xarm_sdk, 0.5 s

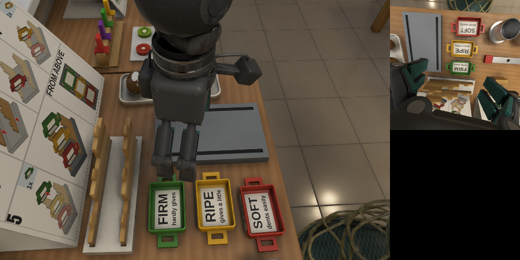R 639 -6 981, 0 0 -100, 2 100 0, 111. Base. Camera 595 229 1339, 7 -57 -82, -99 -15 2
arm.set_servo_cartesian([638.7, -5.5, 981.1, 180.0, 0.0, 178.7])
arm.set_gripper_position(843)
base.move(0.0, 0.0, 0.0)

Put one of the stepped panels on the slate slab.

arm.set_servo_cartesian([667.9, -4.5, 968.2, 180.2, 0.2, 160.4])
arm.set_gripper_position(239)
